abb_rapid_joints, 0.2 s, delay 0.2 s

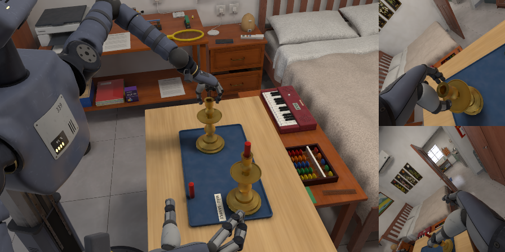R joints 28 36 11 115 -94 71 -118, 521 -209 556, 6 98 -19, 100 -6 -2, 96, tips 15 -12 123, 21 106 124, 4 106 125, -13 107 122, -28 104 102. L joints 42 103 -73 116 45 -34 66, 399 522 248, 0 0 -100, -93 -36 0, 50, tips 15 -14 124, 24 -79 126, 6 -80 126, -10 -41 66, -21 -40 59. Torso joints 862. Camera 592 -514 1005, -20 74 -64, 98 21 -6
T_ROB_R: MoveAbsJ [28.1,35.7,10.6,115.4,-94.5,70.8,-118.0], vmax, fine, tool0;
T_ROB_R: g_MoveTo 96.0;
T_ROB_R: Set_thumb [14.9,-12.0,123.1];
T_ROB_R: Set_index [21.1,105.6,124.2];
T_ROB_R: Set_middle [3.9,106.3,125.3];
T_ROB_R: Set_ring [-12.5,106.7,121.6];
T_ROB_R: Set_little [-28.1,104.4,102.2];
T_ROB_L: MoveAbsJ [41.8,103.0,-73.0,116.0,45.2,-34.3,65.8], vmax, fine, tool0;
T_ROB_L: g_MoveTo 49.8;
T_ROB_L: Set_thumb [15.3,-14.4,124.5];
T_ROB_L: Set_index [24.0,-78.8,125.5];
T_ROB_L: Set_middle [6.0,-79.6,125.7];
T_ROB_L: Set_ring [-9.8,-40.8,65.7];
T_ROB_L: Set_little [-21.2,-39.6,59.3];
Set_torso [861.7];

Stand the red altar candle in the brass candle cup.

T_ROB_R: MoveAbsJ [28.2,35.7,10.5,115.3,-94.5,70.8,-118.0], vmax, fine, tool0;
T_ROB_L: MoveAbsJ [40.6,109.2,-70.3,121.4,60.3,-26.0,56.7], vmax, fine, tool0;
T_ROB_L: g_MoveTo 50.8;
T_ROB_L: Set_thumb [15.3,-13.9,124.5];
T_ROB_L: Set_index [23.9,-79.3,125.5];
T_ROB_L: Set_middle [5.9,-80.3,125.7];
T_ROB_L: Set_ring [-9.9,-40.0,65.8];
T_ROB_L: Set_little [-21.3,-38.6,60.0];
